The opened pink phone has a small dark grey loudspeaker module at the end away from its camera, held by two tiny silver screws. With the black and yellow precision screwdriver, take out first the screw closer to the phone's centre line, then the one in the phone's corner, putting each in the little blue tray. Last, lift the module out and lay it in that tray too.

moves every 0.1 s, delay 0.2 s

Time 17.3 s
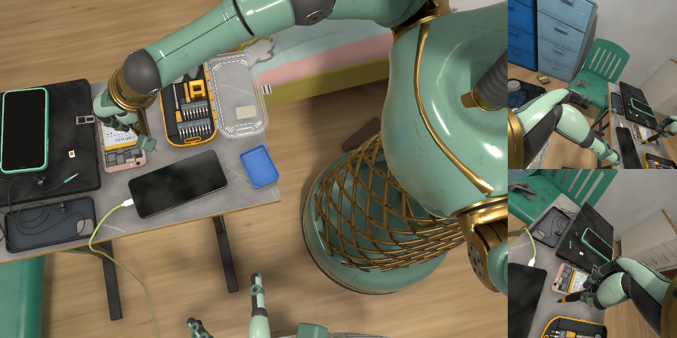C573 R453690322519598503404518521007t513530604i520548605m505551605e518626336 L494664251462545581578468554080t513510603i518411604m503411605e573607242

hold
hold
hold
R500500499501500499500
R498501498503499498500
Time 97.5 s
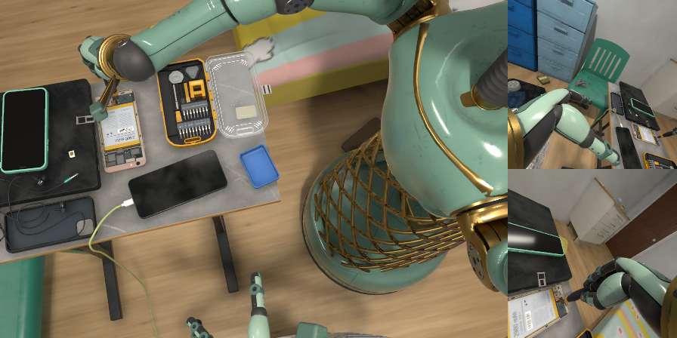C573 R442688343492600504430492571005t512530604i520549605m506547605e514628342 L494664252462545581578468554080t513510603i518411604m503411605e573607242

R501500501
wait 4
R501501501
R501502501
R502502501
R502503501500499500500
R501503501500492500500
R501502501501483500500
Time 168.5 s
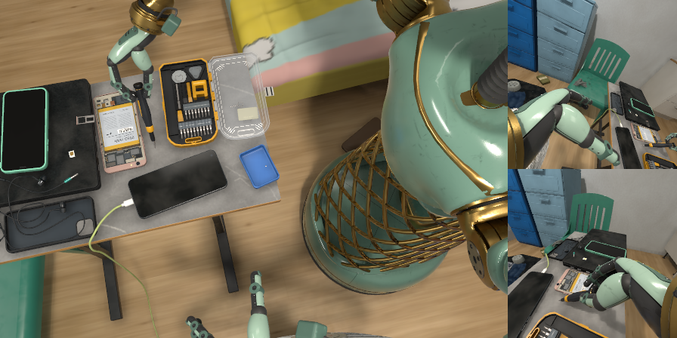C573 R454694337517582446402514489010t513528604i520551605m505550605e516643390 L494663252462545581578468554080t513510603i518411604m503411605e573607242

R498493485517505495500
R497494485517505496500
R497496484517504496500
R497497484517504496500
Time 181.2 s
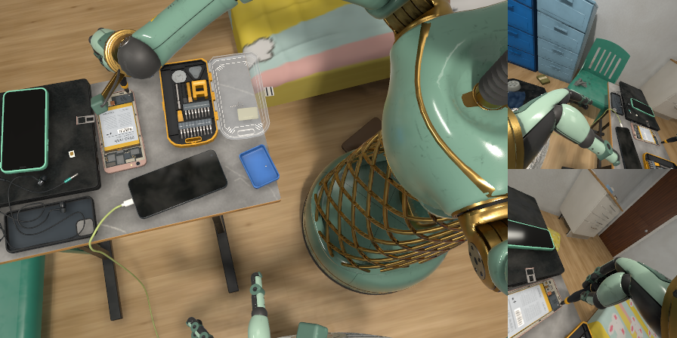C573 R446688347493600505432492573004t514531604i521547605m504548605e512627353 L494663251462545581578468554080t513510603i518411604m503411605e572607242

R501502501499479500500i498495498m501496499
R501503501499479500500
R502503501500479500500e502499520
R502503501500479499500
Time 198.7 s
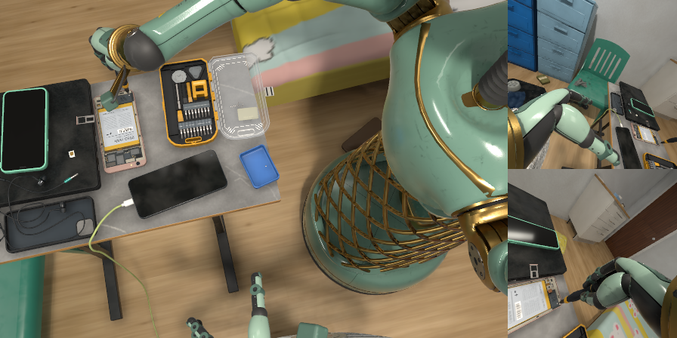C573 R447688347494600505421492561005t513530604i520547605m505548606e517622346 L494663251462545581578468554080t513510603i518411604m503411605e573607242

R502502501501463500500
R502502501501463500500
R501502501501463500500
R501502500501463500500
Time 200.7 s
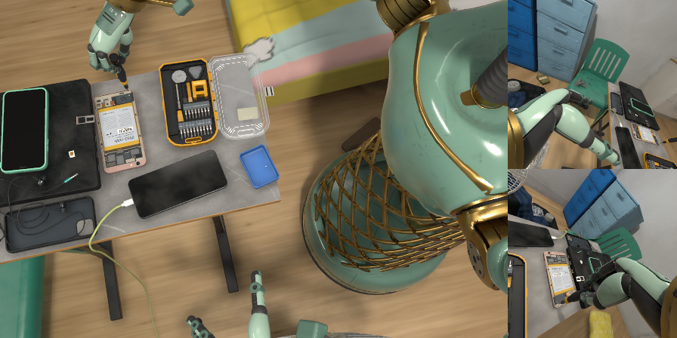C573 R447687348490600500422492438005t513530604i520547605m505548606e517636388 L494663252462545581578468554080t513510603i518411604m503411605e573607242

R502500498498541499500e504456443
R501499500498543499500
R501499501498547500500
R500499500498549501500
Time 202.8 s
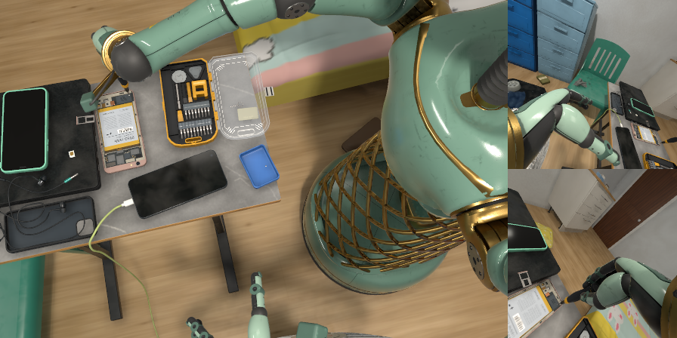C573 R446688347493600504448493585005t513530604i520547605m505548606e514629341 L494663252462545581578468554080t513510603i518411604m503411605e573607242

hold
hold
R502500501
hold
R502500501
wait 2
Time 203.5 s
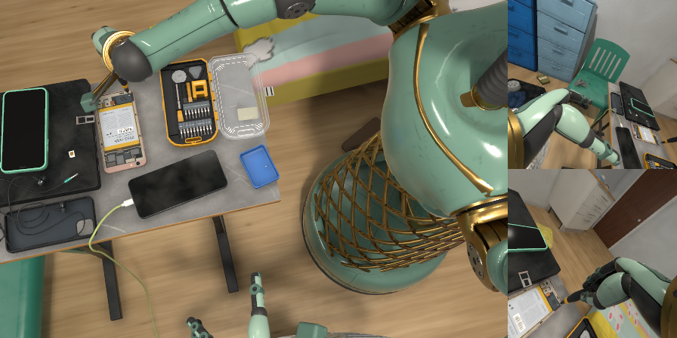C573 R446688347493600504449493585005t513530604i520547605m505548606e514629341 L494664252462545581578468554080t513510603i518411604m503411605e573607242

R501501501
R501502501
R501502502
R502503502500499500500
R502503501500492500500
R501502501500484500500
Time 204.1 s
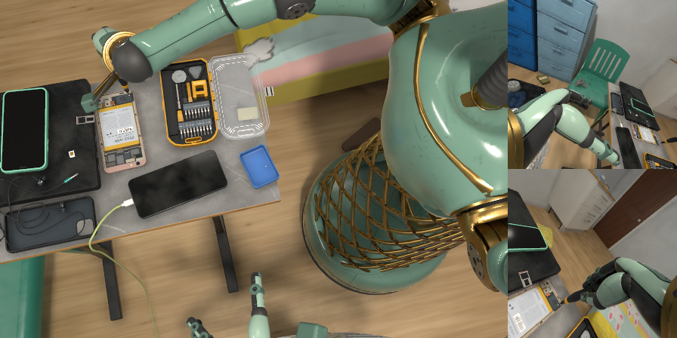C573 R446688347493600504448493585005t513530604i520547605m505548606e514629341 L494663251462545581578468554080t513510603i518411604m503411605e573607242

R501502502501475500500
R501502502501467500500e507482519
R502502502501463500500
R502502501501463500500
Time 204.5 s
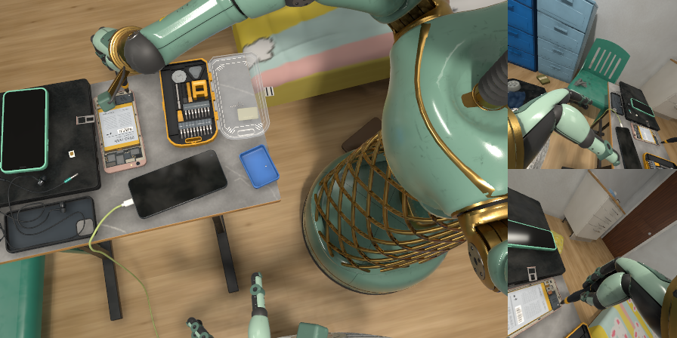C573 R446688347492600504426491566005t513530604i520547605m505548605e517622346 L494664251462545581578468554080t513510603i518411604m503411605e572607242

R502502501501463500500
R501502501501463500500
R501503501501463499500
R501503501501463500500
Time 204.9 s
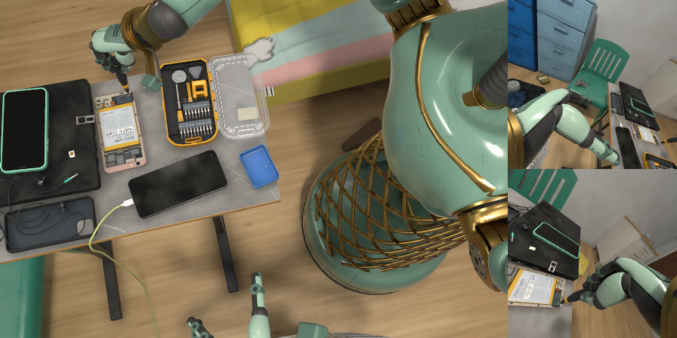C573 R447688347491600501402491516005t513530604i520547605m505548605e519618360 L494663251462545581578468554080t513510603i518411604m503411605e572607242

R501503502501463500500
R500503502501464500500
R500502503501464500500
R500502504501463500500
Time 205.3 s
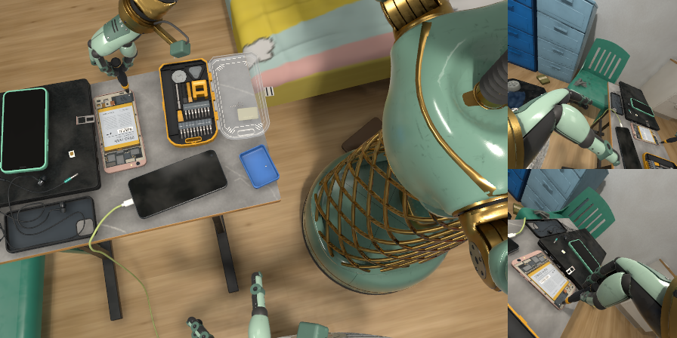C573 R447688347492600498408491462005t513530604i520547605m505548605e517631384 L494663252462545581578468554080t513510603i518411604m503411605e572607242

R500502503501463501500
R501502501501464501500
R501502500501471500500
R502501500500479500500
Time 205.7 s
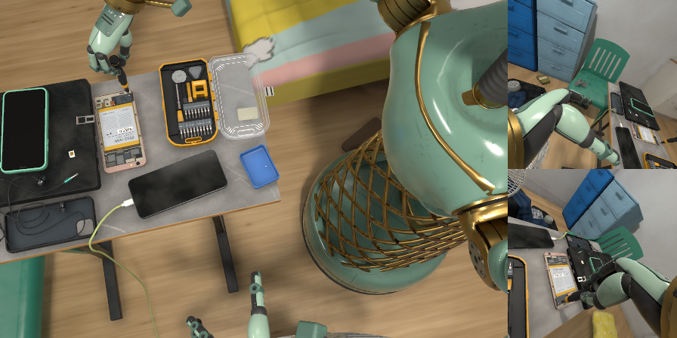C573 R446688348493600495441492419005t513530604i520547605m505548605e512644385 L494663252462545581578468554080t513510603i518411604m503411605e572607242

R502498500500488500500
R502496500500498500500
R502495500500512500500
R503497500500524500500
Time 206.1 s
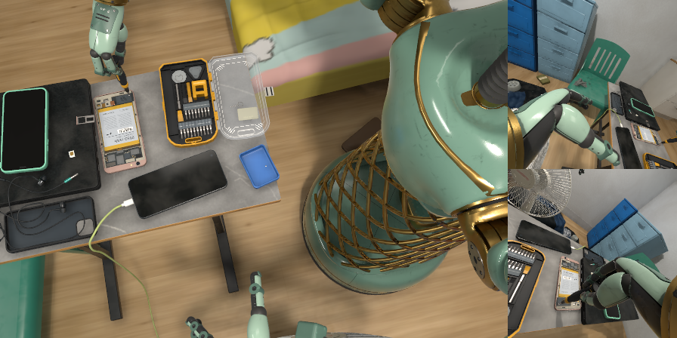C573 R446688348495600494464492407005t513530604i520547605m505548606e508647379 L494664252462545581578468554080t513510603i518411604m503411605e573607242

R504499499499530500500
R503499498498534500500e514483513
R502499498498538500500
R502500497498539500500
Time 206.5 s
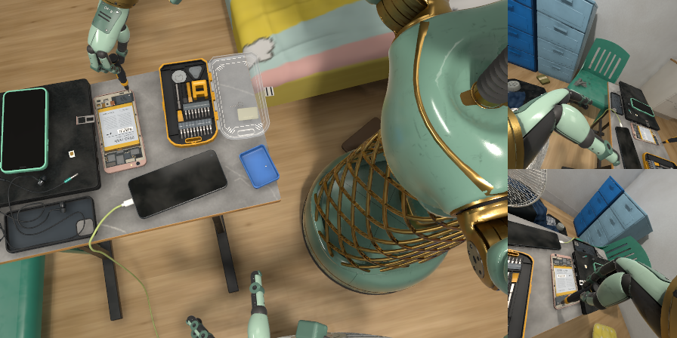C573 R446687348493600496428492431005t513530604i520547605m505548606e515639388 L494663252462545581578468554080t513510603i518411604m503411605e573606242

R502500497498539500500
R502500499498540500500
R502499500498544500500e502472440
R501499501498548500500
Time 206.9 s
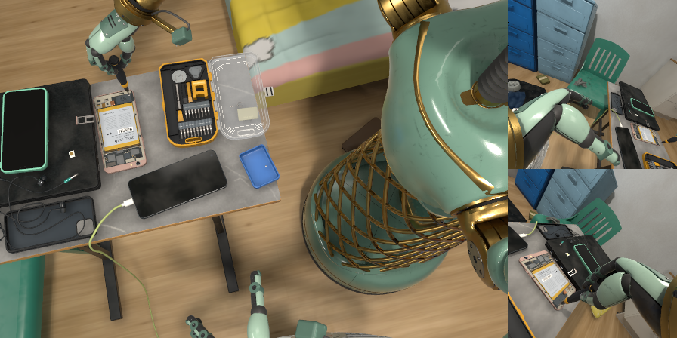C573 R446687347491600498403491476005t513530604i520547605m505548606e519622374 L494663252462545581578468554080t513510603i518411604m503411605e573607242

R500500500498549500500
R500500500498549500500
R500500500498549500500
R500501500499546500500
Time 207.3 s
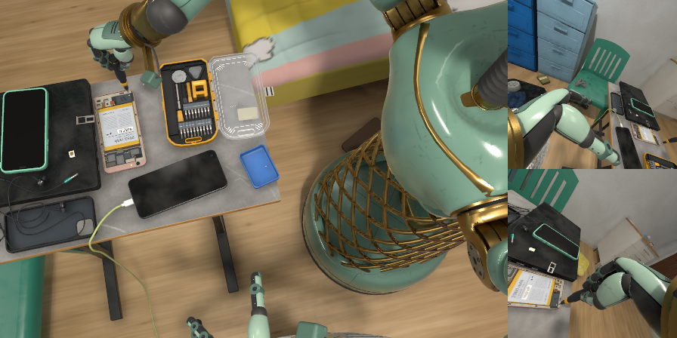C573 R446686347491600502412491546005t513530604i520547605m505548606e518620352 L494664252462545581578468554080t513510603i518411604m503411605e573607242

R502503499499529499500
R503504499499510499500
hold
hold
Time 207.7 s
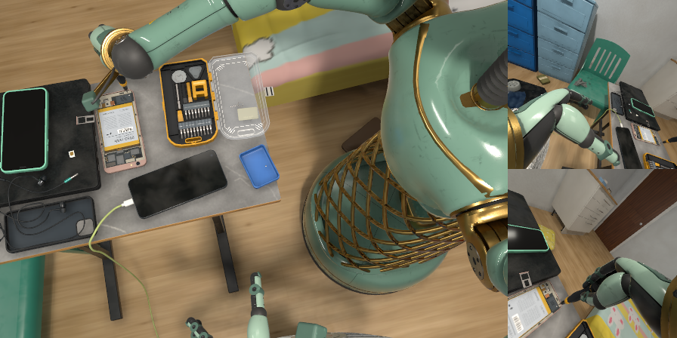C573 R446687347494600505448493585005t513530604i520547605m505548606e513629343 L494664251462545581578468554080t513510603i518411604m503411605e573607242

hold
hold
hold
hold
R501500501
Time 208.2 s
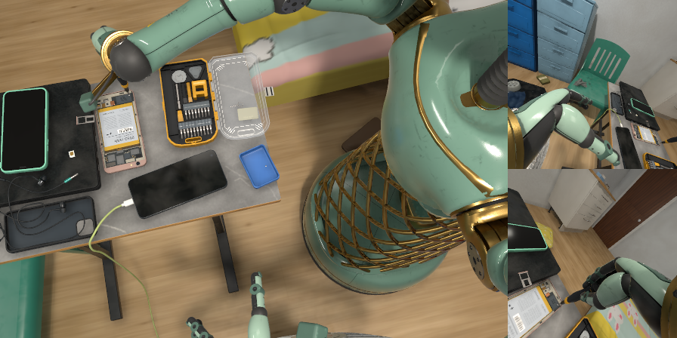C573 R446687347494600505448493585005t513530604i520547605m505548606e513629343 L494664252462545581578468554080t513510603i518411604m503411605e573607242

hold
hold
R502501502
hold
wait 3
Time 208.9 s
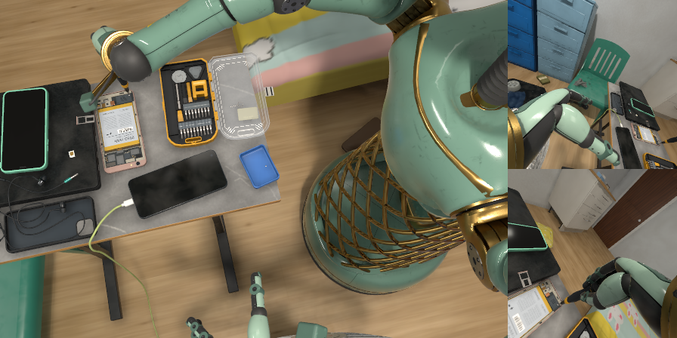C573 R446688347494600505448493585005t513530604i520547605m505548606e513629343 L494664252462545581578468554080t513510603i518411604m503411605e573607242

R501500500
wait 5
R502501501
R502502501
R501502501500499501500
R501502502500493500500
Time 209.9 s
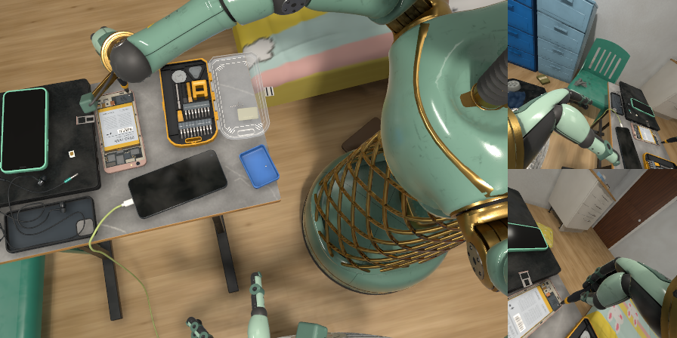C573 R446688347494600505448493585005t513530604i520547605m505548606e513629343 L494663252462545581578468554080t513510603i518411604m503411605e573607242

R501502502500484500500e503490510
R501502502501474500500
R502502502501467500500
R502502502501465500500
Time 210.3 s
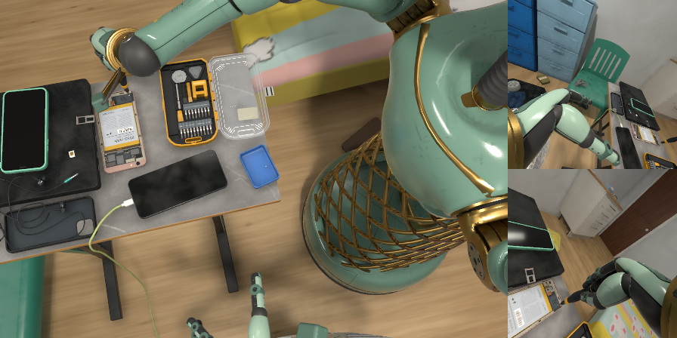C573 R446688347492600504430492571005t513530604i520547605m505548605e515624347 L494663251462545581578468554080t513510603i518411604m503411605e573607242

R502502501501464500500e504491529
R502502501501463500500
R501502501500463499500
R501502502501463499500
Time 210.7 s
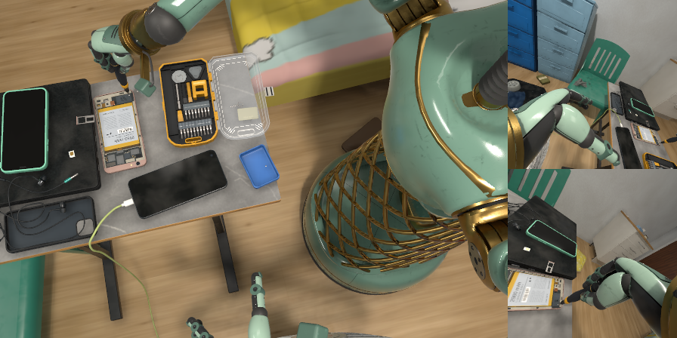C573 R446688347491600501403491524005t513530604i520547605m505548605e518619359 L494663251462545581578468554080t513510603i518411604m503411605e572607242

R501502502501463500500
R500502501501463500500
R500502502501464500500
R500502504501464500500
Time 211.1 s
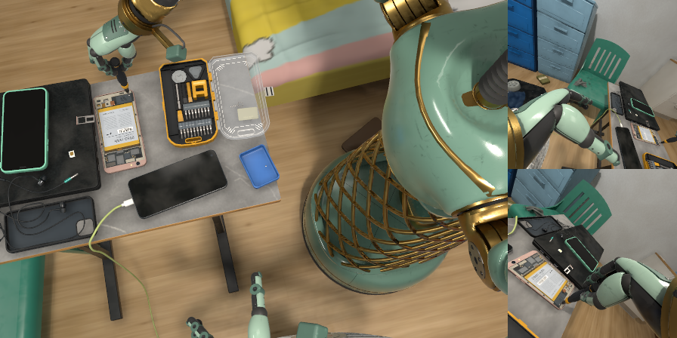C573 R446688347492600498406492468005t513530604i520547605m505548605e517628380 L494663252462545581578468554080t513510603i518411604m503411605e572607242

R500502503501463500500
R501502502501463500500
R501502502500465500500
R501502501500471500500
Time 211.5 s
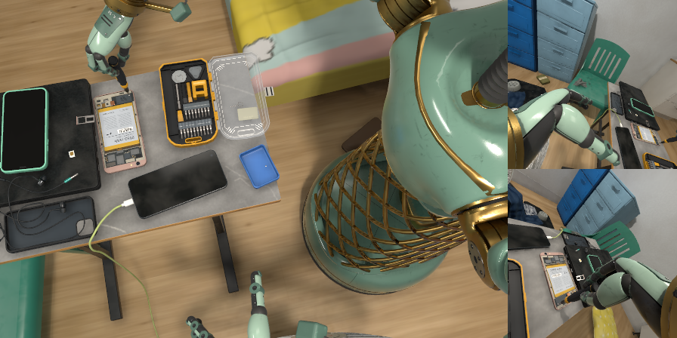C573 R446688348494600496436493423005t513530604i520547605m505548605e513642386 L494663252462545581578468554080t513510603i518411604m503411605e572607242

R502501499500479500500
R502498499500488500500
R502495500500498500500
R503496500500511500500
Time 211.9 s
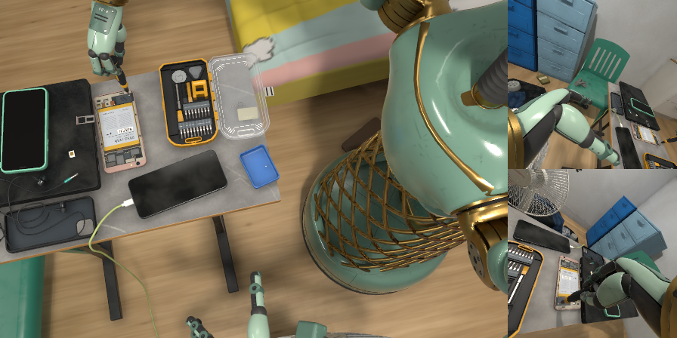C573 R446688348495600494464493407005t513530604i520547605m505548606e507648377 L494664252462545581578468554080t513510603i518411604m503411605e573607242

R504498500500522500500
R504499500499526500500
R503499499499529500500
R502500499499534500500e512481507
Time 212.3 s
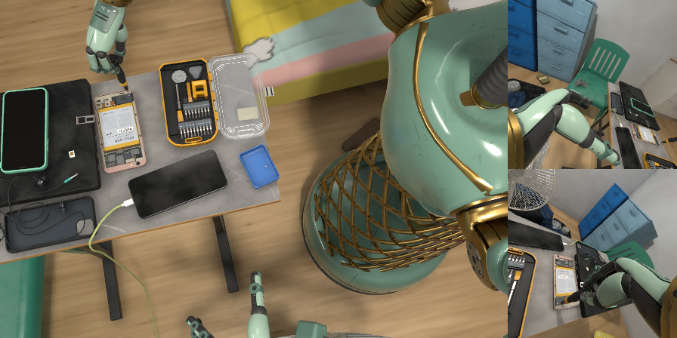C573 R446687348494600495440493420005t513530604i520547605m505548606e513642386 L494663252462545581578468554080t513510603i518411604m503411605e573607242

R502500498498537500500
R503500497497538500500
R503500497498539500500e505456455
R502499499498542500500
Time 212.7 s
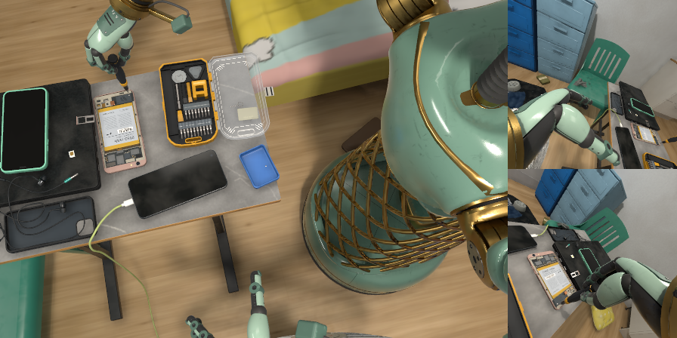C573 R446687348492600497408491462005t513530604i520547605m505548606e518630384 L494663252462545581578468554080t513510603i518411604m503411605e573607242

R501498501498546500500
R501499501499548500500
R501500500499549501500
R501501500498550501500
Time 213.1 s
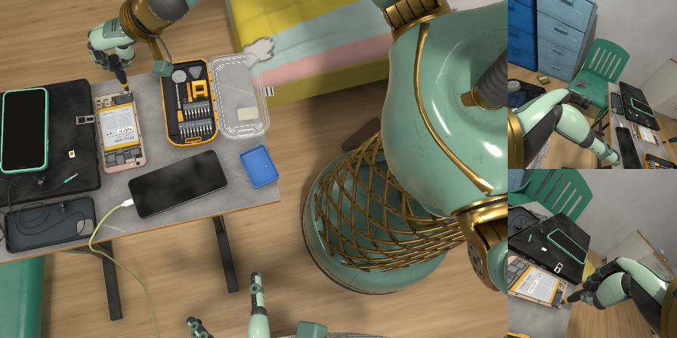C573 R446686348491600501405491528005t513530604i520547605m505548606e519618356 L494664252462545581578468554080t513510603i518411604m503411605e573607242

R500501500498549500500
R501502499498539500500
R503503499499519500500
R503503500
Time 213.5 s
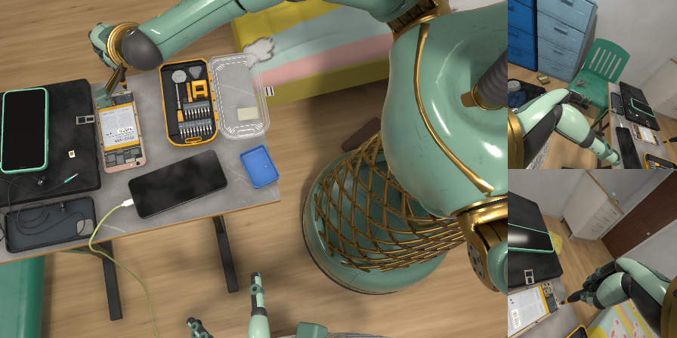C573 R446687347492600504446492584005t513530604i520547605m505548606e514627342 L494664251462545581578468554080t513510603i518411604m503411605e573607242

R502501501500500500500
hold
hold
R501502501
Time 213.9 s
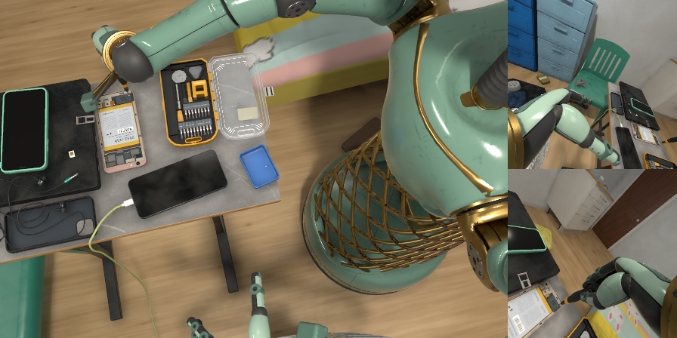C573 R446687347492600505449492586005t513530604i520547605m505548606e514628341 L494663252462545581578468554080t513510603i518411604m503411605e573607242

hold
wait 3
R502500501
hold
hold
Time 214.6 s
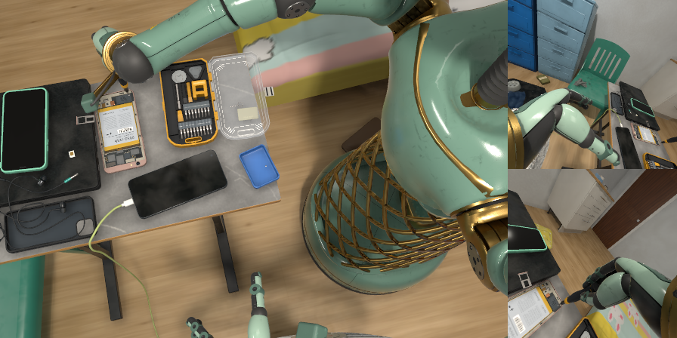C573 R446688347492600505449492586005t513530604i520547605m505548606e514628341 L494664252462545581578468554080t513510603i518411604m503411605e573607242

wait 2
R502501501
R502502501
R501502501
R501503502500499500500
R501503502500493500500e499497507
R501502502500484500500
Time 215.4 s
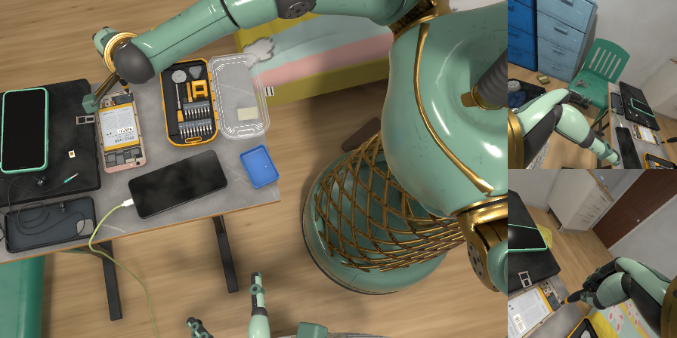C573 R446688347492600505449492585005t513530604i520547605m505548606e514629341 L494663251462545581578468554080t513510603i518411604m503411605e573607242

R501502502501474500500
R501502502501467500500
R502502501501464500500
R502502501501463500500
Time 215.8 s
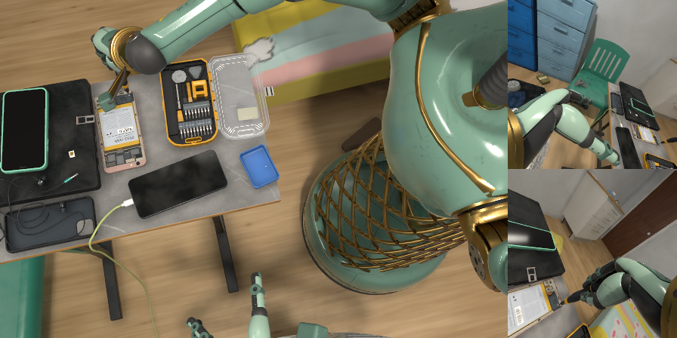C573 R446688347491600504426491567005t513530604i520547605m505548605e517621347 L494663251462545581578468554080t513510603i518411604m503411605e572607242

R502502501501463500500
R501503502501463499500
R501503501501463499500
R501503501501463500500
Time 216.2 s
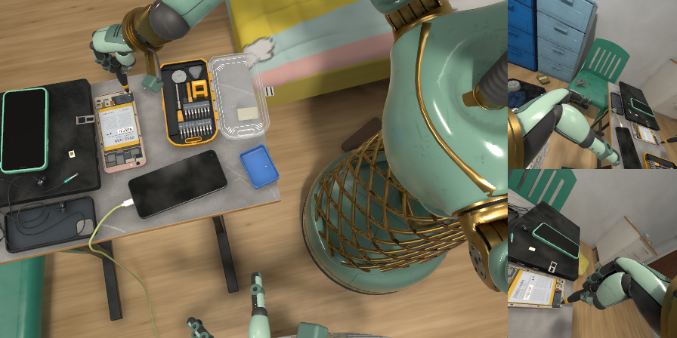C573 R447688347490599500402490517005t513530604i520547605m505548605e519618360 L494663251462545581578468554080t513510603i518411604m503411605e572607242

R500503502501463500500
R500503502501464500500
R500502503501464500500
R500502504501463500500
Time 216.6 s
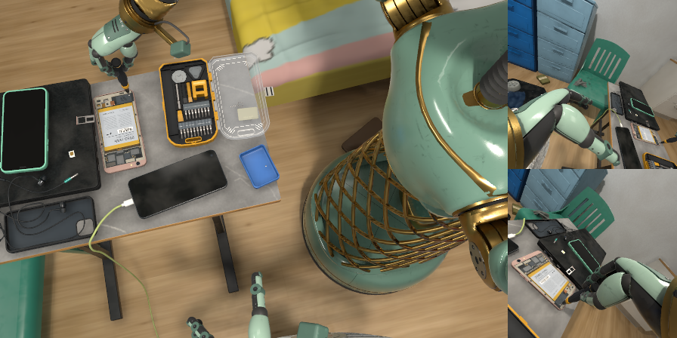C573 R447688347491600497408491463005t513530604i520547605m505548605e517631384 L494663252462545581578468554080t513510603i518411604m503411605e572607242

R500502503501463501500
R500502502501464501500
R501502501500471500500
R502502499500479500500
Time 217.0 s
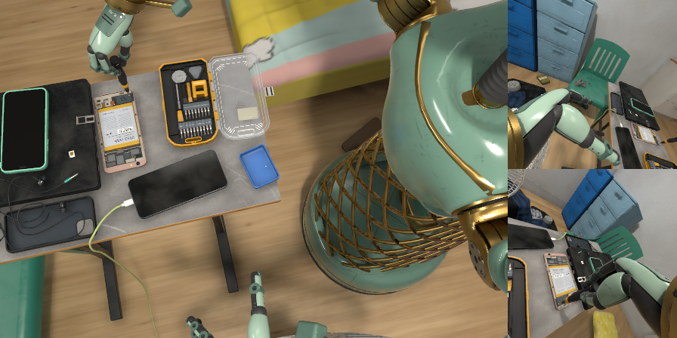C573 R446688348493600495441492420005t513530604i520547605m505548605e512644385 L494663252462545581578468554080t513510603i518411604m503411605e572607242

R502499499500488500500
R502496500500498500500
R502496500500512500500
R503497500500525500500
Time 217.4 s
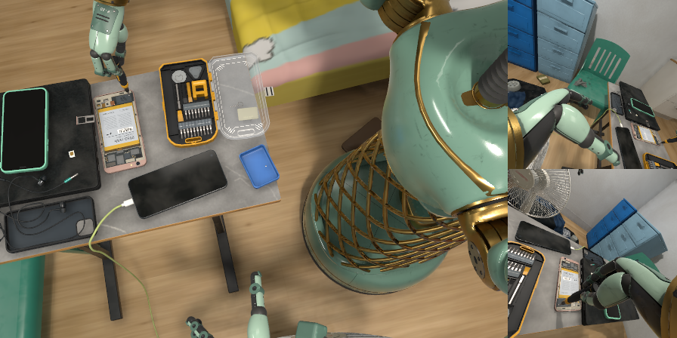C573 R446688348495600493464492407005t513530604i520547605m505548606e508647379 L494664252462545581578468554080t513510603i518411604m503411605e572607242

R504498500499530500500
R503499499498533500500e513484512
R502500498498536500500
R502500497498538500500
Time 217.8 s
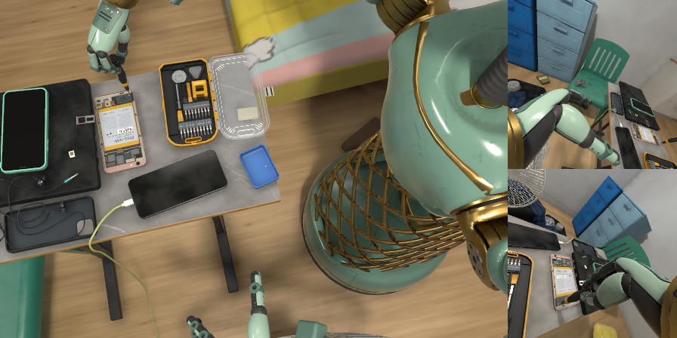C573 R446687348493600495432492427005t513530604i520547605m505548606e515640388 L494663252462545581578468554080t513510603i518411604m503411605e573607242

R502500496498539500500
R502500498498539499500
R502499501498543499500e503467431
R501499501499547500500
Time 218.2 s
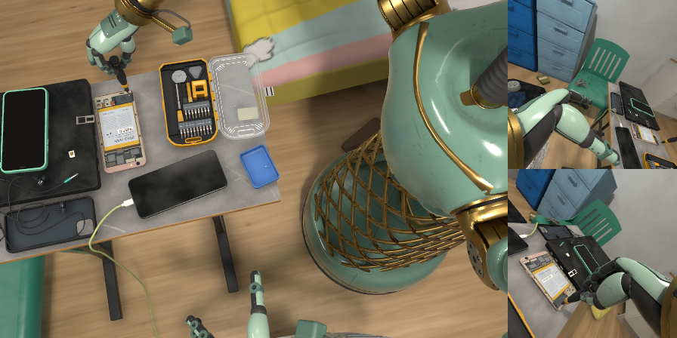C573 R447687347491600497404490475005t513530604i520547605m505548606e519622375 L494663252462545581578468554080t513510603i518411604m503411605e573607242

R500498500499549501500
R500500500498549500500
R500501500498549500500e485524470
R501501500498548500500
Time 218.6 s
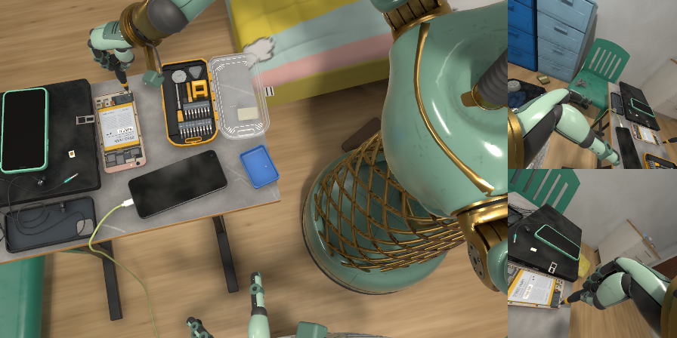C573 R446686347490600502411490544005t513530604i520547605m505548606e519619348 L494664251462545581578468554080t513510603i518411604m503411605e573607242

R502503500499532500500
R503504499499511499500
R502502501
R502501502500500500500
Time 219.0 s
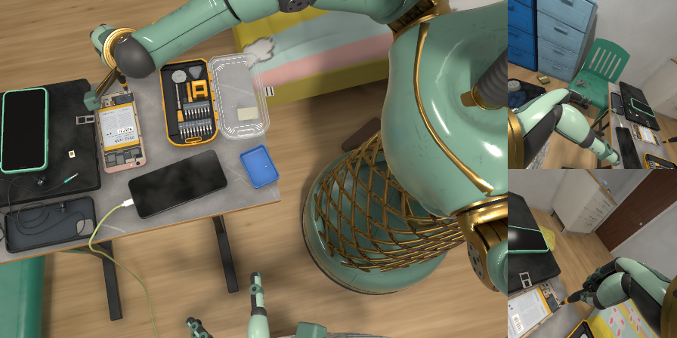C573 R446687347493600505449492585005t513530604i520547605m505548606e514628342 L494664251462545581578468554080t513510603i518411604m503411605e573606242

hold
R501500501
hold
hold
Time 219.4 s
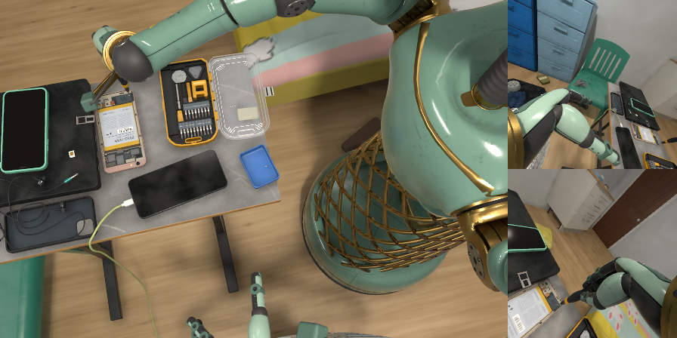C573 R446687347493600505449492586005t513530604i520547605m505548606e514628342 L494663252462545581578468554080t513510603i518411604m503411605e573607242

hold
R501500501
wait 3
R501501501
R502502501
R502503501
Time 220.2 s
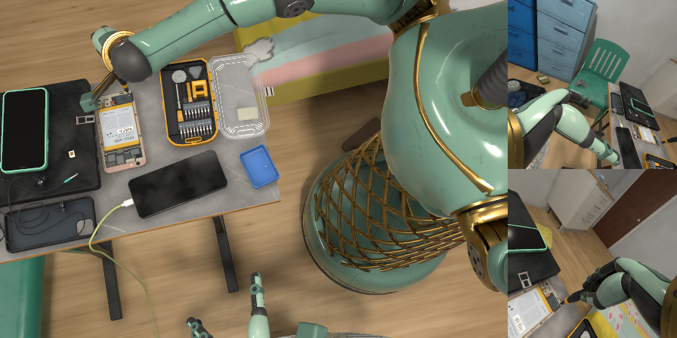C573 R446688347493600505449493586005t513530604i520547605m505548606e513629342 L494664252462545581578468554080t513510603i518411604m503411605e573607242

R501503501500498500500
R501503501500492500500
R501502502500484500500
R501502502501475500500
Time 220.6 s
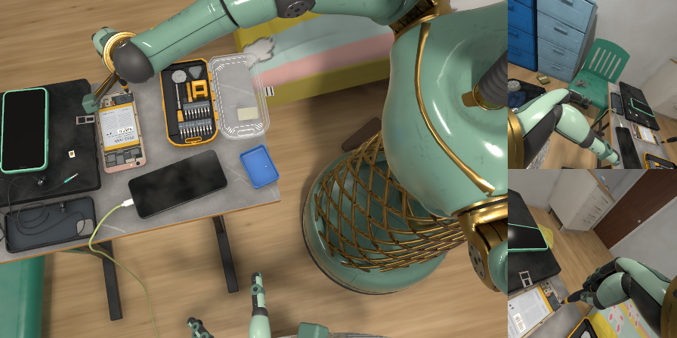C573 R446688347493600505444492583005t513530604i520547605m505548605e514628342 L494663251462545581578468554080t513510603i518411604m503411605e573607242

R501502502501467500500
R502502502501464500500
R502503502501463500500e504490527
R502502501501463500500
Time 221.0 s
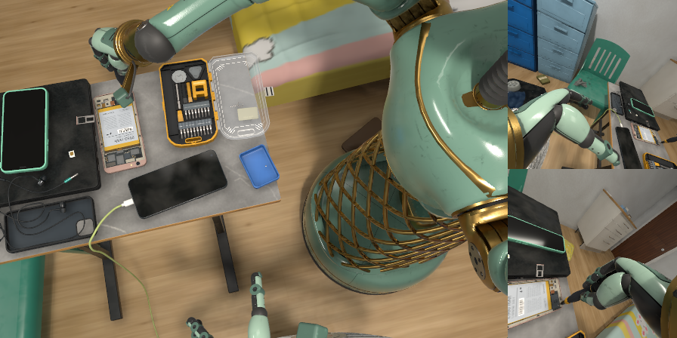C573 R446688347491600502414491550005t513530604i520547605m505548605e518620348 L494663252462545581578468554080t513510603i518411604m503411605e572607242

R501502501501463500500
R501503501501463499500
R501503501501463500500
R500503502501464500500
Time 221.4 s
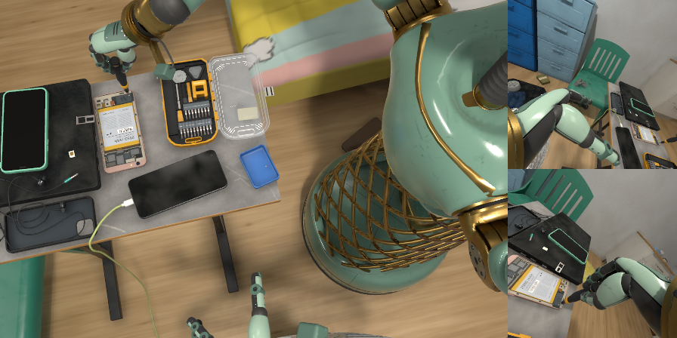C573 R447688347491600499401491496005t513530604i520547605m505548605e519620367 L494663251462545581578468554080t513510603i518411604m503411605e572607242

R500503503501464500500
R500503504501463500500
R500502504501463500500
R500502503501463500500
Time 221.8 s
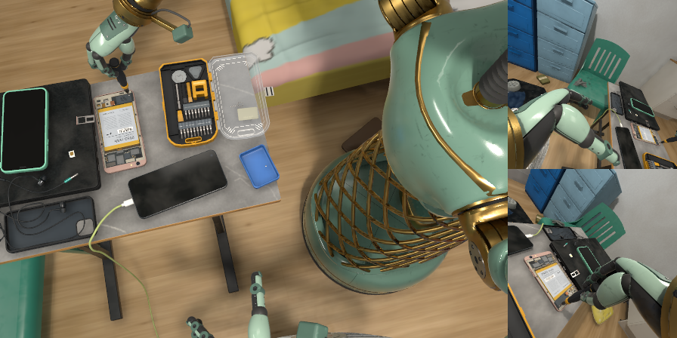C573 R446688347492600496418491444005t513530604i520547605m505548605e516636387 L494663252462545581578468554080t513510603i518411604m503411605e572607242

R501502501501464500500
R502502500500471501500
R502502500500479501500
R502499500500488500500
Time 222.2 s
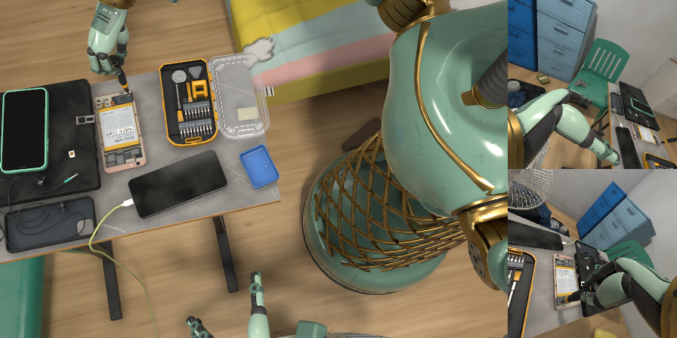C573 R446688348494600494455492411005t513530604i520547605m505548605e510646382 L494664252462545581578468554080t513510603i518411604m503411605e572607242

R502496499500498500500
R502496499500511500500
R503497500500522500500
R504498500499527500500
